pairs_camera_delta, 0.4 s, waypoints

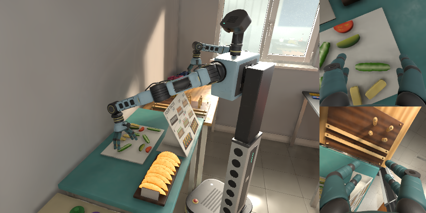R 283 -259 1725, -1 91 41, 100 -2 7, 53, tips 19 -35 131, 19 35 131, -19 35 131, -19 -35 131. L -203 216 1281, 25 95 18, -67 31 -68, 112, tips 19 66 131, 19 -66 131, -19 -66 131, -19 66 131. Base. Camera 1629, 1 -91 -42

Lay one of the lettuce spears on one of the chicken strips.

R: position x=+0 y=+0 z=+0 grip=+1 thumb thumb_x=+0 thumb_y=+0 thumb_z=+0 index index_x=+0 index_y=+0 index_z=+0 middle middle_x=+0 middle_y=+0 middle_z=+0 ring ring_x=+0 ring_y=+0 ring_z=+0 | L: position x=-1 y=+27 z=+12 rotation rx=-0.1 ry=-0.1 rz=+0.4 thumb thumb_x=+0 thumb_y=+0 thumb_z=+0 index index_x=+0 index_y=+1 index_z=+0 ring ring_x=+0 ring_y=+0 ring_z=+0 | base forward=+0 left=+0 turn_left=+0.0
